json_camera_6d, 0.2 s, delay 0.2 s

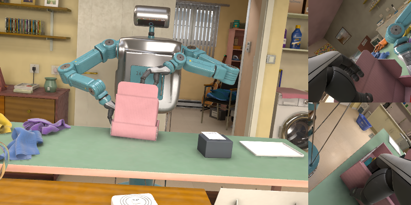R -196 123 1649, -7 99 13, 99 5 17, 3, tips 16 35 123, 20 55 126, 4 52 125. L -34 -70 1555, -39 92 -9, 68 35 64, 40, tips 15 -19 124, 21 -74 125, 4 -75 126. Base. Camera 460, 8 -98 -18
{"right": {"position": [-0.196, 0.123, 1.649], "rotation": [-0.157, -0.141, 0.977, 0.985, 0.045, 0.165], "gripper": 0.003, "thumb": [0.016, 0.035, 0.123], "index": [0.020, 0.055, 0.126], "middle": [0.004, 0.052, 0.125]}, "left": {"position": [-0.034, -0.070, 1.555], "rotation": [-0.620, -0.194, 0.760, 0.680, 0.350, 0.644], "gripper": 0.040, "thumb": [0.015, -0.019, 0.124], "index": [0.021, -0.074, 0.125], "middle": [0.004, -0.075, 0.126]}, "base": [0.000, 0.000, 0.000]}

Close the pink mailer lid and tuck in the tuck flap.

{"right": {"position": [-0.196, 0.126, 1.650], "rotation": [-0.082, -0.134, 0.987, 0.994, 0.061, 0.091], "gripper": 0.008, "thumb": [0.016, 0.033, 0.123], "index": [0.020, 0.058, 0.125], "middle": [0.005, 0.055, 0.124]}, "left": {"position": [-0.034, -0.070, 1.556], "rotation": [-0.620, -0.194, 0.761, 0.680, 0.351, 0.644], "gripper": 0.040, "thumb": [0.014, -0.019, 0.124], "index": [0.021, -0.074, 0.125], "middle": [0.004, -0.075, 0.126]}, "base": [0.000, 0.000, 0.000]}
